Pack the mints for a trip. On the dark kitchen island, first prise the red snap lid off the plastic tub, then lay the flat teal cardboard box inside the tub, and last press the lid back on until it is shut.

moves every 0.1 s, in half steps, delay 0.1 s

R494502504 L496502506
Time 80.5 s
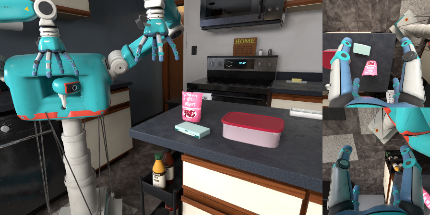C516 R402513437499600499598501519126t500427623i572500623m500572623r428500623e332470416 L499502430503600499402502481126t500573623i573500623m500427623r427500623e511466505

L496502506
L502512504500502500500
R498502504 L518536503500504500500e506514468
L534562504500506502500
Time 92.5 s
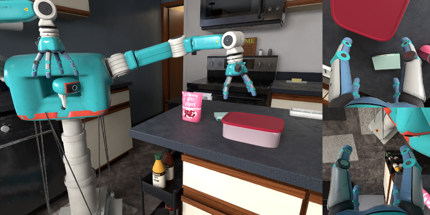C516 R402513437499600500598501519126t500427623i572500623m500572623r428500623e332470416 L582538446518598489411512455126t500573623i573500623m500427623r427500623e520488512

L502498428491526480500
L502500428491528478500
L502498430491526478500
L502498430491526480500
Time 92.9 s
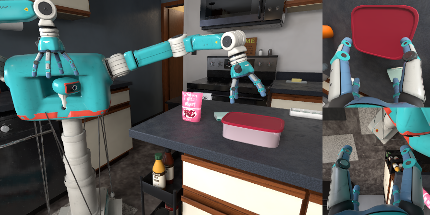C516 R402513437499600500598501519126t500427623i572500623m500572623r428500623e332470416 L585538426531592476407526475126t500573623i573500623m500427623r427500623e520487504

L501498436491524482500
L497500444493522484500
L494500466497514488500
L491498486498508494500
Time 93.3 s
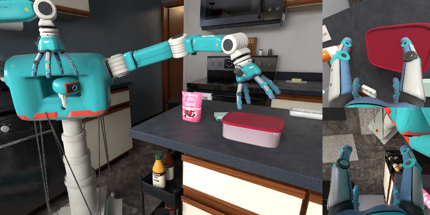C516 R402513437499600500598501519126t500427623i572500623m500572623r428500623e332470416 L586538415537587468407534486126t500573623i573500623m500427623r427500623e520488496

hold
L486498503
hold
hold
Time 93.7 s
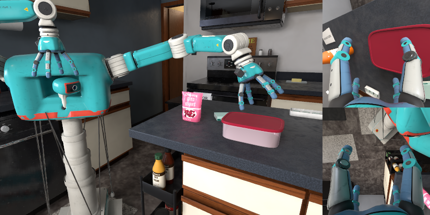C516 R402513437499600500598501519126t500427623i572500623m500572623r428500623e332470416 L587538414537587467407535487126t500573623i573500623m500427623r427500623e520488496

hold
hold
L484502505
L482502503
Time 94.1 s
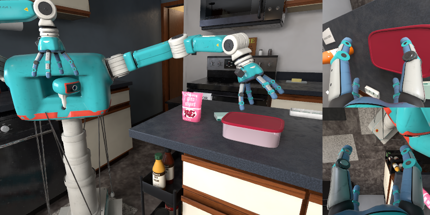C516 R402513437499600500598501519126t500427623i572500623m500572623r428500623e332470416 L587538414537587467407535487126t500573623i573500623m500427623r427500623e520488496

hold
hold
hold
R500502504502502498500t500508500i492500500m500492500r508500500 L486510501
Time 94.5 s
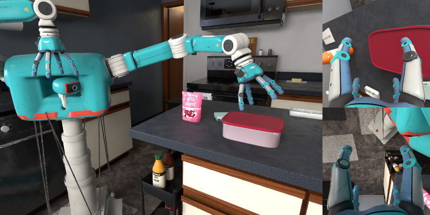C516 R402513437499600500598501519126t500427623i572500623m500572623r428500623e332470416 L587538414537587467407535487126t500573623i573500623m500427623r427500623e520488496

R502504504504506498500t500512500i488500500m500488500r512500500 L488520495500502498500
R510510503510514497500t500511500i489500500m500489500r511500500 L493536490
R516516501518522493500t500508499i490500499m500490499r510500499 L493544490502504500500
R520520499520526491500t500506500i497500500m500497500r503500500 L488542493
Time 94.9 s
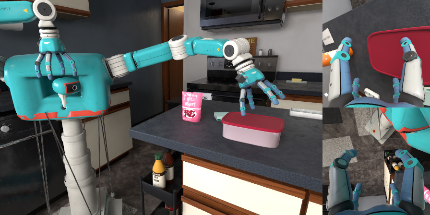C516 R405514437502600508600497509105t500441623i559500624m500559624r441500624e332473414 L588545411537587467407535488126t500573623i573500623m500427623r427500623e520491492

R522520497522528491500t500505500i496500500m500496500r504500500 L484532499e490530425
R522518501522528491500t500497500i495500500m500495500r505500500 L480520503
R520520501523528489500t500506501i480500499m500480499r520500499 L480516505
R524520497522528491500t500502500i499500500m500499500r501500500 L482516505
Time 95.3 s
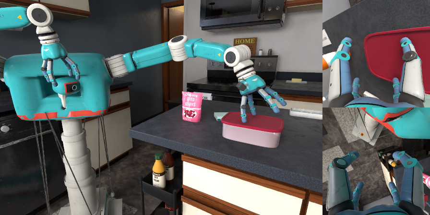C516 R410518436512597523599490487093t500444624i550500623m500550623r450500623e331480410 L588548411537587467407536489126t500572623i573500623m500427623r427500623e520491490

R524520495524528491500t500511500i489500500m500489500r511500500 L480516507500498502500
R524522497522528491500t500499499i508500500m500508500r492500500 L471514517500492500500
R524522497522528491500 L455512524500486500500
R524520499522528491500 L436514529500484502500t500503499
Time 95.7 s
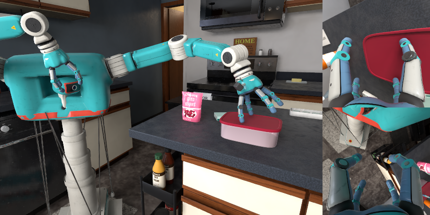C516 R417523435526589537592489461091t500447623i551500624m500551624r449500624e330488407 L582548413538587470408535484126t500571624i573500623m500427623r428500623e520489494

R524520501523528489500e507542490 L424516530502484502500
R522520499523528489500 L420516532502484504500
R522520497522530491500 L420518532502484504500t500503499
R522522497522530491500 L422518530504484504500
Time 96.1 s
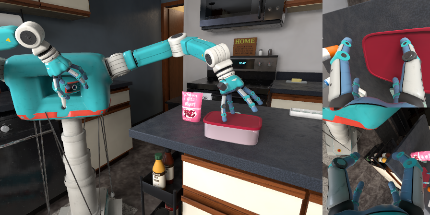C516 R423527435541579545580492441094t500446623i553500623m500553623r447500623e327494405 L566548418539589475409533475126t500573623i573500623m500427623r429500624e520487504

R524520499522528491500 L422518530502484506500
R522520499522528491500 L422518530502484504500r498500499
R522522501522528491500 L420518530502482504500r497500499
R522522499522528491500 L422518532502482506500
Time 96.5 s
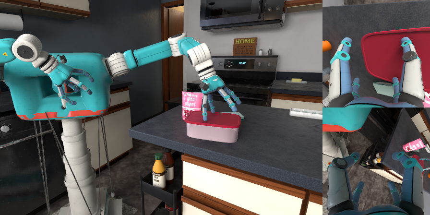C516 R428531434556568548565499424094t500446623i554500623m500554623r446500623e324502403 L550549423538591482411530465126t500574623i573500623m500427623r429500624e520487509

R524522499522528491500 L420518532502484506500
R524520501522530491500e510538501 L420518532502484504500r496500499
R524520501522530491500e510536501 L422518530502484504500
R522520501522528491500e512538501 L422518530500484504500t500500499r496500498
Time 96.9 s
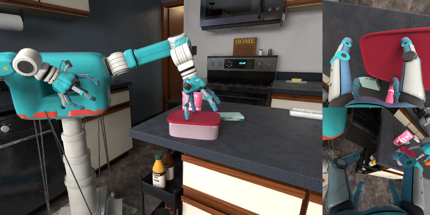C516 R434535434570556545548511413094t500446623i554500623m500554623r446500623e322507402 L534549428535593488414527456126t500573623i573500623m500427623r429500624e520486511

R522522501522528491500 L422518532502484504500r496500498
R524520501520530491500 L426518530500484504500r496500498
R524520503520528491500 L430518528500484504500e498486458
R524520505520528491500 L428518528500484502500t500501500r497500499
